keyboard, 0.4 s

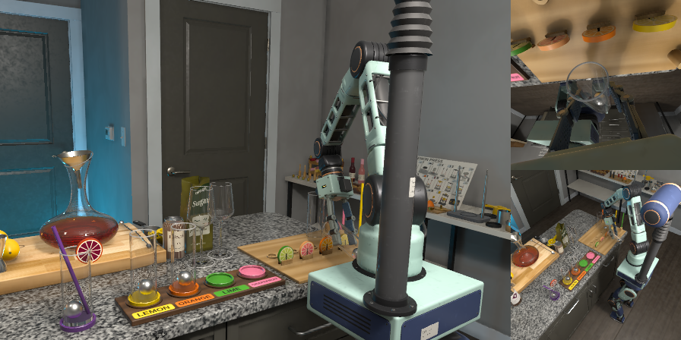R 266 386 1197, 15 88 -45, 78 17 60, 58. Base. Camera 1397, 0 16 99, 100 -2 0

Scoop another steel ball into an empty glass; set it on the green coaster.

> a29 r26 s21 i6 q6 j21 x9
